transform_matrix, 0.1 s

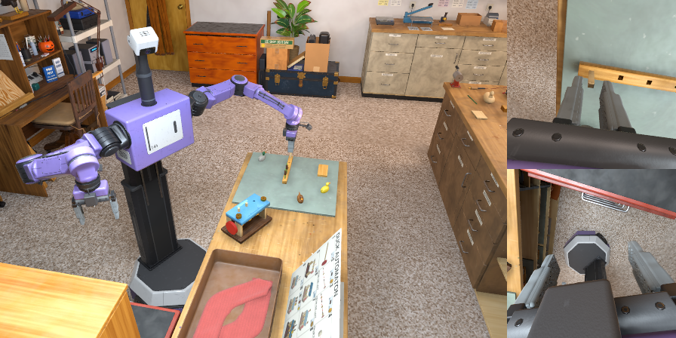R 418 -481 333, 0 0 -100, -57 -82 0, 94. L 398 593 89, 0 0 -100, 47 -88 0, 25. Base. Camera 1397 -844 1130, -55 62 -56, 75 66 -1
right matrix: 0.823 -0.568 0.001 0.418 -0.568 -0.823 0.003 -0.481 0.000 -0.003 -1.000 0.333; gripper: 0.094
left matrix: 0.883 0.469 0.000 0.398 0.469 -0.883 -0.003 0.593 -0.002 0.002 -1.000 0.089; gripper: 0.025
base: 0.000 0.000 0.000

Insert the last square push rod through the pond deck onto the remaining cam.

right matrix: 0.823 -0.568 0.001 0.418 -0.568 -0.823 0.003 -0.481 -0.001 -0.003 -1.000 0.333
left matrix: 0.885 0.466 -0.004 0.398 0.466 -0.885 -0.001 0.593 -0.004 -0.001 -1.000 0.071
